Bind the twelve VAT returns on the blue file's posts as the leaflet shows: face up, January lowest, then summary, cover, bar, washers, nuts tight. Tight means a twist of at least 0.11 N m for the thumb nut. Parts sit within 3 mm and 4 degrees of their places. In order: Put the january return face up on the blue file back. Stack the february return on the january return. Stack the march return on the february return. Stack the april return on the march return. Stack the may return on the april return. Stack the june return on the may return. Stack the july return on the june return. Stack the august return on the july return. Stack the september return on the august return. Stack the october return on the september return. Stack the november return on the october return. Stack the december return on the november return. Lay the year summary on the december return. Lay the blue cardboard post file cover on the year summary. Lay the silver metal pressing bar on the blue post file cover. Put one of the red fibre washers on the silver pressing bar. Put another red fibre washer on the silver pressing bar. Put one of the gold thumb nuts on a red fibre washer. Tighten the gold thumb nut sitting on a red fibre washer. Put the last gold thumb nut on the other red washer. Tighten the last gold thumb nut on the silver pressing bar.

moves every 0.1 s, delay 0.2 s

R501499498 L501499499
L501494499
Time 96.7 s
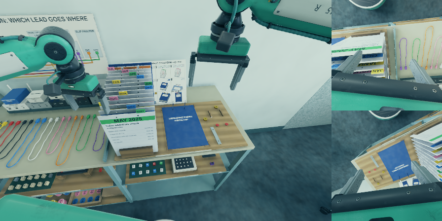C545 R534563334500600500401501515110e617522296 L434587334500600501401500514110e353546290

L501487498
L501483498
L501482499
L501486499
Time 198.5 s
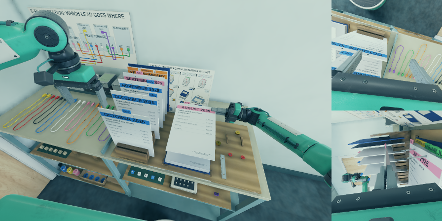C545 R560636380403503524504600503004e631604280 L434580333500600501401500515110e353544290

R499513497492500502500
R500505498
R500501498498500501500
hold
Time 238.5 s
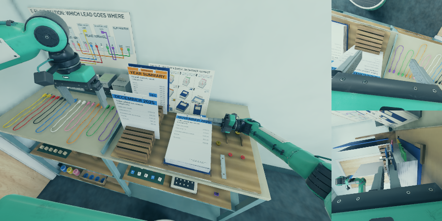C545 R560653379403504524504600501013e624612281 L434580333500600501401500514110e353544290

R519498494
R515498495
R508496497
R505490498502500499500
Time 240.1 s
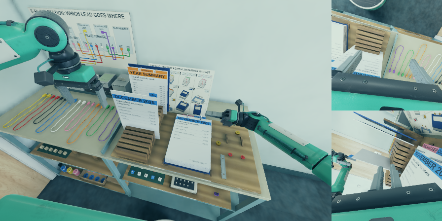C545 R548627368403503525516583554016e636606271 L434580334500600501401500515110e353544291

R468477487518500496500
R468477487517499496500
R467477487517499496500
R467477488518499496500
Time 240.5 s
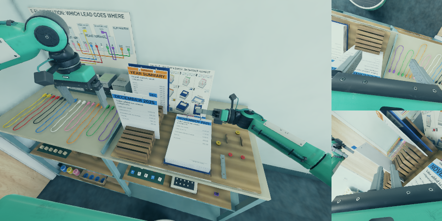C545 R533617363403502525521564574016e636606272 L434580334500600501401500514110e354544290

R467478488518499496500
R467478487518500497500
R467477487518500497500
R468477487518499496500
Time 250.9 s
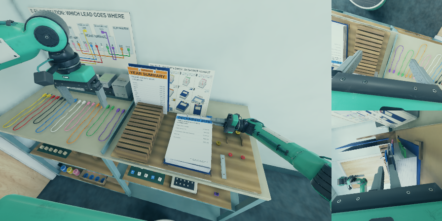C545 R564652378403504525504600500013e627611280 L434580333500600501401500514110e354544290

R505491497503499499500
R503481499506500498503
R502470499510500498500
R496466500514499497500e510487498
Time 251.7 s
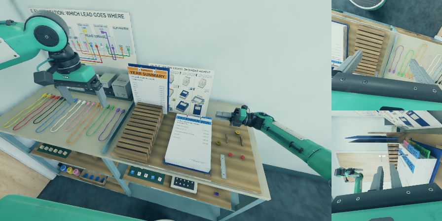C545 R566637378403504525509597521016e633605278 L434579333500600501401500514110e353544291

R473475508518499496500
R472475507518500496500
R472475507518500496500
R472475508518500496500
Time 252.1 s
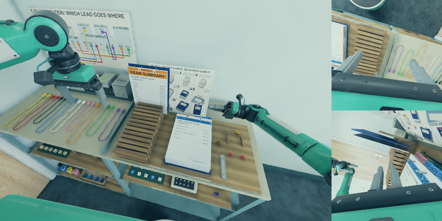C545 R554627382403503524514587547016e631604281 L434579333500600501401500515110e353544290

R472475508518500496500
R472475508518499496500
R472475507518499496500
R473475508518500496500e487493516
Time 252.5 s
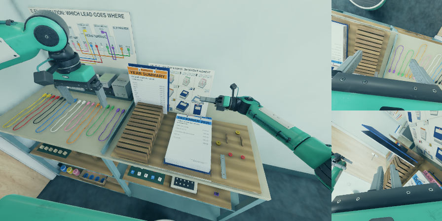C545 R542616385403502525519570569016e627604285 L434579333500600501401500515110e353544290

R473475508518500496500e486493516
R473475507518500496500
R473475507518500496500
R472475507518500496500
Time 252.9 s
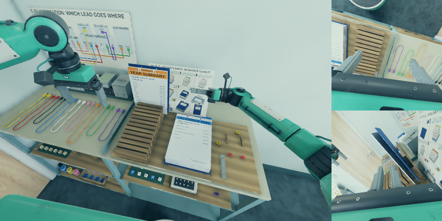C545 R529606389403501524522547585016e621602292 L434580333500600501401500515110e353544290

R472475507518500496500
R472478508517500496500
R471484507515500496500
R473490506512500497500
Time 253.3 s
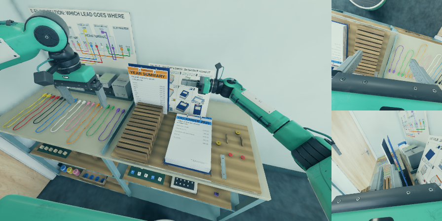C545 R517595393403500524524520595016e614600298 L434580333500600501401500514110e354544290

R481495504508500498500
R489498501505500499500
hold
hold
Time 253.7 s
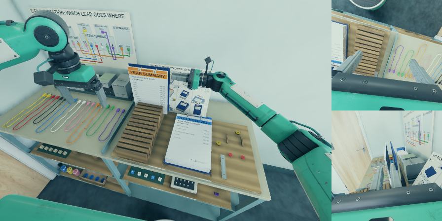C545 R506591396403501524524501597016e606599303 L434580333500600501401500514110e354544290

hold
hold
hold
hold
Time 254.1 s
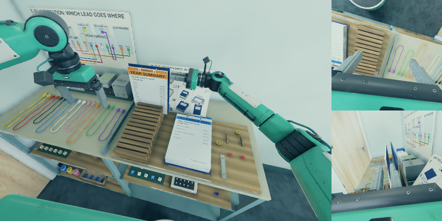C545 R505591397403500524524500597016e605599304 L434580333500600501401500515110e354544290

hold
R502499499
hold
R501499498
hold
R500499499
R497499500
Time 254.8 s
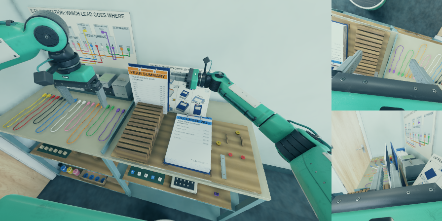C545 R505591396403500524524500597016e605599304 L434580333500600501401500514110e354544290

R492499501
R486499502
R482499503
R484499502
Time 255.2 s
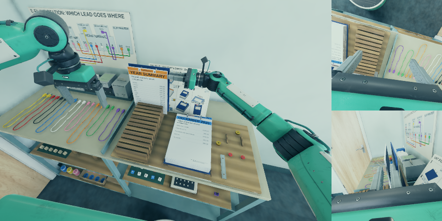C545 R502591397403500524524500597016e603599305 L434580333500600501401500515110e354544290

R489499501
R495498500
hold
hold
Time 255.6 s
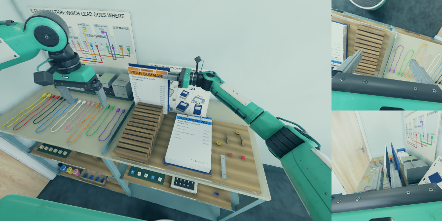C545 R496591399403500524524500597016e598599307 L434580333500600501401500514110e354544290

R501499498500500500484
hold
R501499499
hold
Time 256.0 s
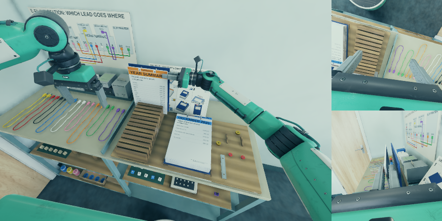C545 R495591399403501524524500597004e598599307 L434580333500600501401500515110e354544290

R502497499
R503491498
R507482497
R516472494
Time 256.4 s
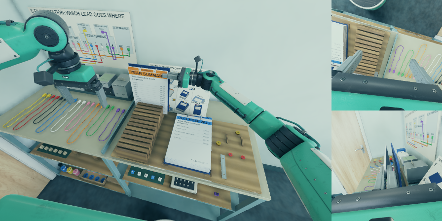C545 R496591399403501524524500597004e598599307 L434580333500600501401500515110e354544290

R525467492
R538471489e528486491
R547479487e532490486
R552489486
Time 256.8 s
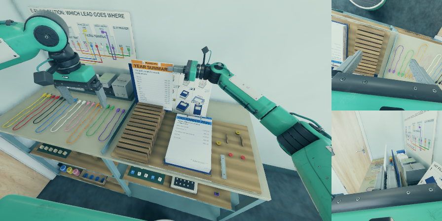C545 R504579397403501524524500597004e605593306 L434580333500600501401500515110e354544290

R553495486
R554499486
R553498486
R553500486
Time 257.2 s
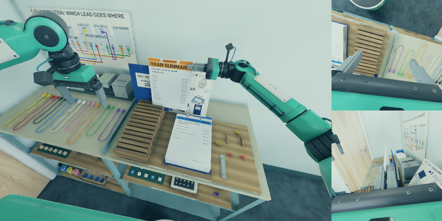C545 R526576391403501524524500597004e619591298 L434580333500600501401500515110e353544290

R552499487500500502500
R542500494495500503500e514497487
R531502502489500504500
R520503509485500504500
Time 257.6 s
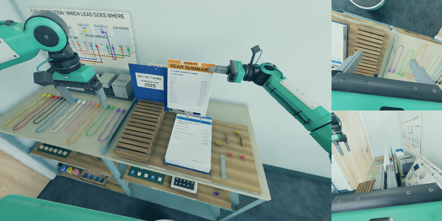C545 R548576386403501524524502597004e631591288 L434580333500600501401500515110e353544290

R513505512483500505500
R510506512482501505500
R511508511482501505500
R512511509483501505500
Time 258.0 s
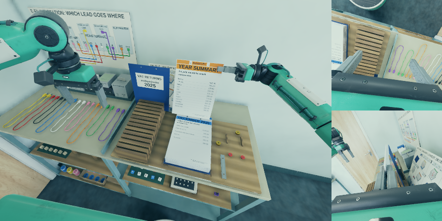C545 R557578391403501523522527594004e632588288 L434580333500600501401500514110e353544290

R511515508483501505500
R509518507482501505500
R507520506482501505500
R506523505482501505500
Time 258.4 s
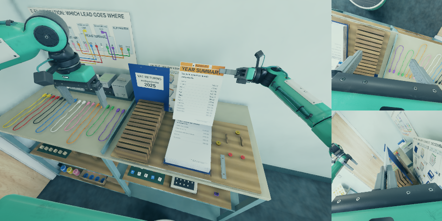C545 R562584395403501524521552583004e630588290 L434580333500600501401500515110e353544290

R504525503482500504500
R502527501482500505500
R500529499482501505500
R500531496481501505500
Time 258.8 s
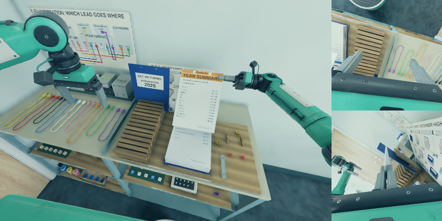C545 R564595398403502524517574565004e627590292 L434580333500600501401500515110e353544290

R499532493482500505500
R499534491482500505500
R498536489481500504500e497509498
R497537485481500504500
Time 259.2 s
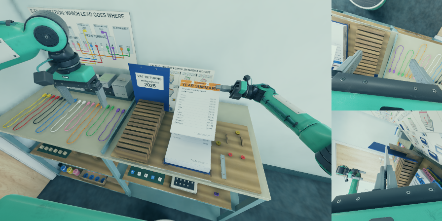C545 R564610396403502524512590542004e626595291 L434580333500600501401500515110e353544290

R497537482482500505500
R496539479482500505500
R496538477482500505500
R496535477483500504500
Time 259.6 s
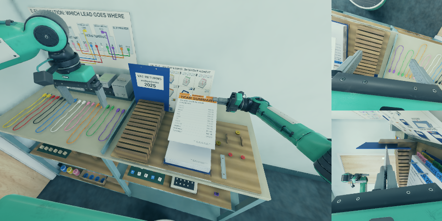C545 R562627390403503524506599514004e626600288 L434580333500600501401500514110e353544290

R495532478485500504500
R496523483489500503500
R498513489493500502500
R500505495496500501500
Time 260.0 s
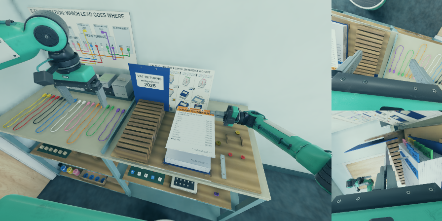C545 R560642381403503524501600491004e627606282 L434580333500600501401500515110e353544290

hold
hold
hold
hold
hold
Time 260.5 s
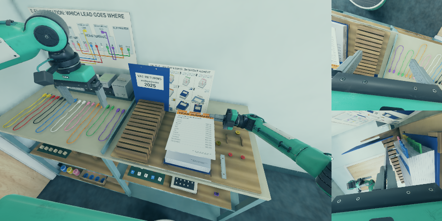C545 R560645379403504524501599486004e628608281 L434580333500600501401500514110e353544290

R499498499
hold
R500498499
hold
R500498499499500502500
hold
R500500498
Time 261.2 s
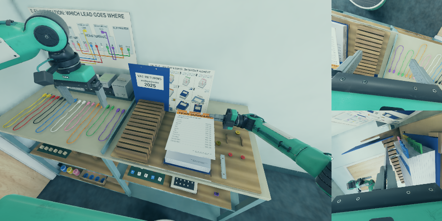C545 R560645379403504524500599486004e628608281 L434580333500600501401500515110e353544290

R500503498
R500506499
R500508499
R500509500
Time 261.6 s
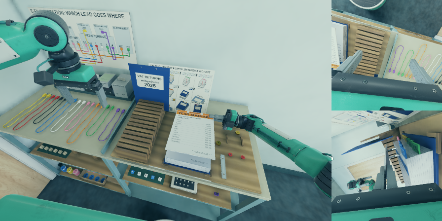C545 R560646379403503524500599486004e627608281 L434580333500600501401500515110e353544290

R500509500
R500507500500501500500
R500505499
R500503497501501500500
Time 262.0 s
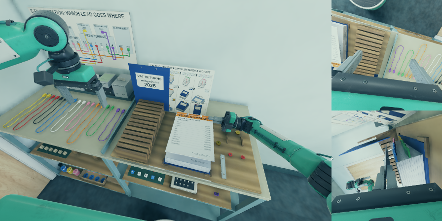C545 R560650379403503523500599486004e625610282 L434580333500600501401500514110e353544290

R499502496502500500500
R500500497506500500500
R500500498509500499500
R500500499506500499500
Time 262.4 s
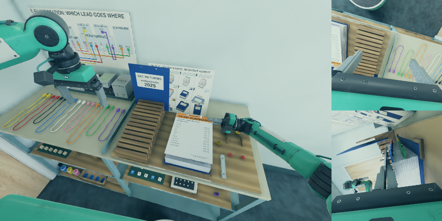C545 R560652379403504525501599490004e624611281 L434580333500600501401500514110e353544290

hold
hold
R500498499500500500510
R500498499501500500509
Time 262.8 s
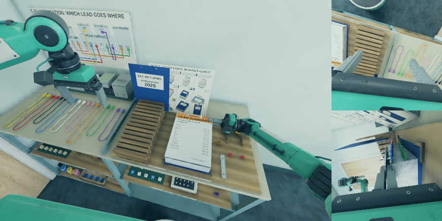C545 R560653379403503525503600498004e624612281 L434580333500600501401500515110e353544290

R500500499500500500500
R500501499
hold
R503500498
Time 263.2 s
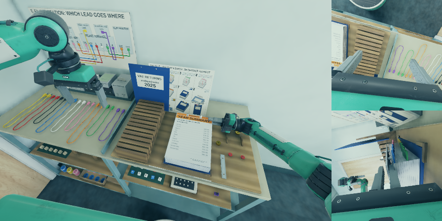C545 R560652379403503525503600498012e624612282 L434580334500600501401500514110e353544291

R508498497
R516498495
R521498493e506494498
R519499493
R513497495500500500503
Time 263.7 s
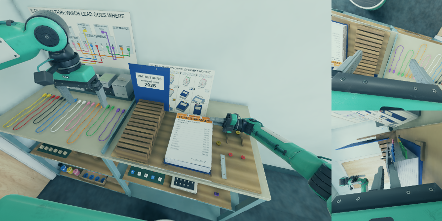C545 R563652378403503525503600498013e626612280 L434580333500600501401500515110e354544290

R507494497502500500500
R504486499505500499509
R502475499509499498500
R500466500512499497500
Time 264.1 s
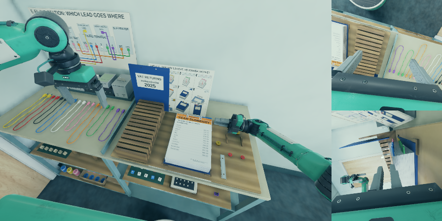C545 R569651377403503525503600499016e628610279 L434580333500600501401500514110e353544290

R491466503515500496500
R481470507518500496500
R475474510518500496500
R474475511518500495500
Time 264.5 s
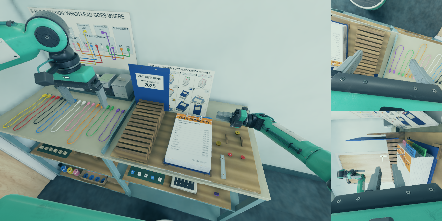C545 R568639378403503525508598516025e632606277 L434580333500600501401500515110e353544290

R473474511519499496500
R474475510518499496500
R474475510518500496500
R473474510518500496500e490495515
